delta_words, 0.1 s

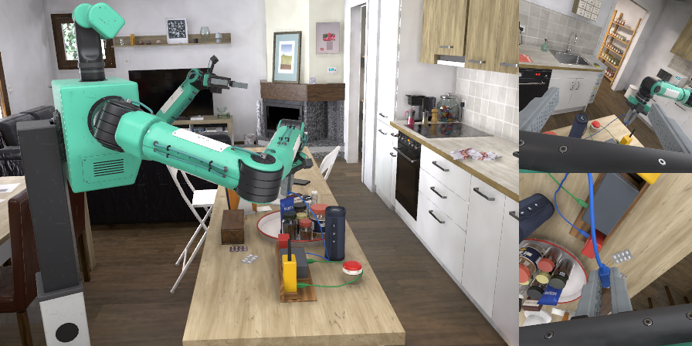R 71 465 1445, -7 96 26, -72 13 -68, 12. L -102 161 1877, 77 7 -63, -61 -19 -77, 110. Base. Camera 767, -1 27 96, 100 3 0

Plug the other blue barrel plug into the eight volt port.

R right 54 up 19 near 1 tipnear 1 ccw 11 tipright 4 close 12 L right 0 B500500500
